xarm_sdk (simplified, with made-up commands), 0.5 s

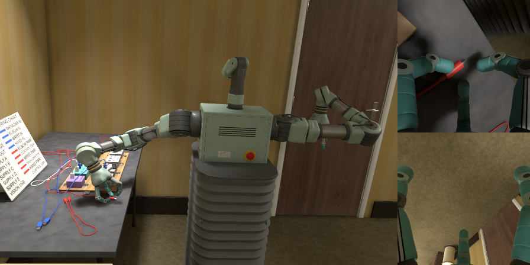R 231 -474 274, 0 0 -100, 100 0 0, 142, tips 0 -82 147, 71 41 147, -71 41 147. L 79 500 14, -7 -51 -86, -13 -85 51, 34, tips 0 27 133, 20 -12 133, -21 -12 133. Base. Camera -1247 273 719, 96 -10 -27, -8 -99 7
right.set_servo_cartesian([231.2, -474.1, 273.8, -179.8, 0.0, 90.1])
right.set_gripper_position(850)
right.move_thumb(0.0, -81.8, 146.7)
right.move_index(70.7, 40.8, 146.7)
right.move_middle(-70.7, 40.8, 146.7)
left.set_servo_cartesian([78.8, 500.4, 14.4, 149.2, -0.2, -8.8])
left.set_gripper_position(202)
left.move_thumb(0.0, 27.0, 132.7)
left.move_index(20.5, -12.0, 133.0)
left.move_middle(-20.6, -11.9, 133.1)
base.move(0.0, 0.0, 0.0)

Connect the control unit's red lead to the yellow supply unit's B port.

right.set_servo_cartesian([231.4, -474.2, 273.7, -179.8, 0.0, 90.1])
left.set_servo_cartesian([85.7, 499.7, 8.9, 149.3, -0.1, -8.8])
left.set_gripper_position(20)
left.move_thumb(0.0, 12.5, 127.4)
left.move_index(5.1, -2.5, 123.4)
left.move_middle(-5.2, -2.5, 123.5)
base.move(0.0, -0.1, 0.0)
